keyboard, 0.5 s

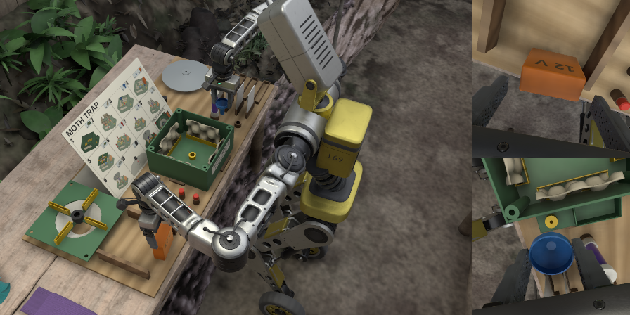R -14 1094 1187, 1 100 0, -92 0 39, 47. L -187 1163 703, 8 100 -2, 25 0 97, 96. Base. Camera 1289, 2 76 65, 100 -3 0

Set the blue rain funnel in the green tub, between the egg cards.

R> a76 f22 s80 x5
